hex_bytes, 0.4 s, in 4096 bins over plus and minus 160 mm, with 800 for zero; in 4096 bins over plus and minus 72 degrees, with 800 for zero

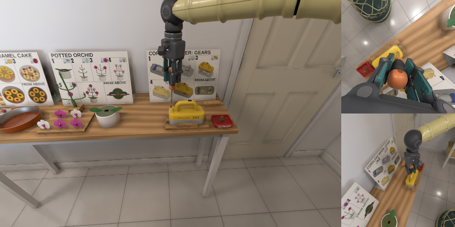R 7 261 585, -1 100 1, -65 -1 76, 30. Camera 515, 0 61 79, 100 0 0

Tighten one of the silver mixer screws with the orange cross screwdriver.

7E07EC8028018022C5CF4
